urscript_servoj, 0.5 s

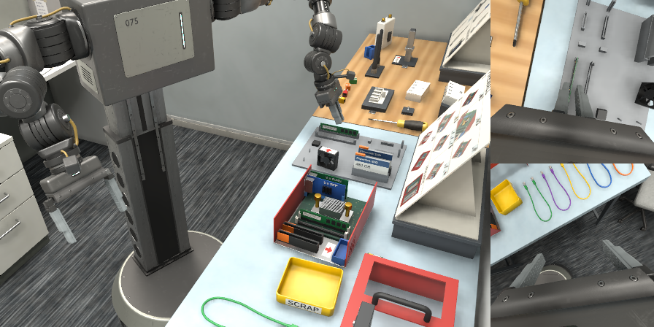R joints 98 66 -93 133 -74 -18 -37, 481 -359 233, 46 9 -88, 20 -98 0, 110. L joints 90 92 -127 129 -41 -42 -43, 330 527 69, 38 19 -91, 45 -89 0, 13. Torso joints 830. Base. Camera 1223 -523 857, -66 48 -58, 61 79 -3
servoj([1.7019, 1.1603, -1.6314, 2.3132, -1.2920, -0.3153, -0.6513]) # right
rq_move(0) # right
servoj([1.5638, 1.6109, -2.2116, 2.2478, -0.7198, -0.7338, -0.7495]) # left
rq_move(225) # left
set_torso([0.830])
set_base([0.000, 0.000, 0.0000])

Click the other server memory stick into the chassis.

servoj([1.5121, 1.5716, -2.2560, 2.2073, -0.5934, -0.7491, -0.8002]) # left
set_base([0.000, 0.000, -0.0001])
